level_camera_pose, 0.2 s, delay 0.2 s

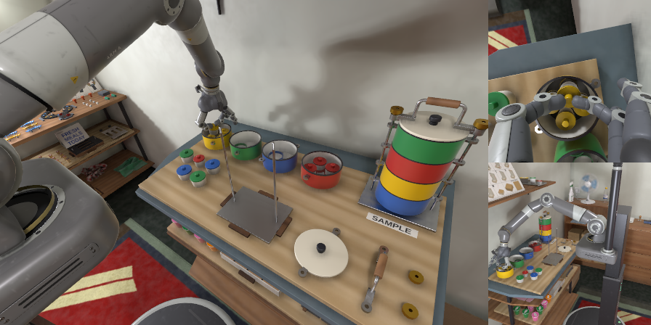R -187 487 889, -16 97 20, 77 -1 64, 9, tips 0 -19 157, 30 94 176, 0 14 160, -30 96 176. Base. Camera 582, -7 62 78, 99 11 0
R453622472484597520577499564009t500500500i500500500m500500500r500500500 B500500500

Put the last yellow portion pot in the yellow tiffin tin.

R453628472484597521577499564000t500505498m500492496
